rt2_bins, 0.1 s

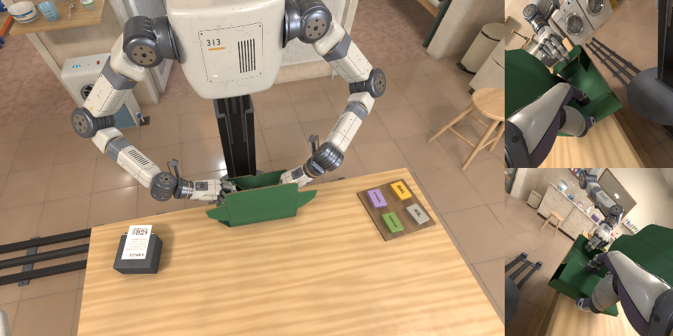R 298 -102 875, 3 40 -92, 4 92 40, 58, tips 15 10 124, 24 83 126, 7 83 125, -10 41 66, -21 40 59. L 309 140 852, 0 0 -100, 5 100 0, 7, tips 16 -37 123, 24 -59 125, 7 -59 124, -10 -43 56, -22 -41 52. Base. Camera 804 -64 1762, -56 8 -82, 19 98 -4

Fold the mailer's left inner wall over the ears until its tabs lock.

0 128 128 128 128 128 128 139 128 128 128 128 128 128 128 128 128 128 128 128 128 128 128 128 127 126 128 128 128 255 127 130 130 128 128 128 128 127 129 128 128 128 128 127 127 128 128 128
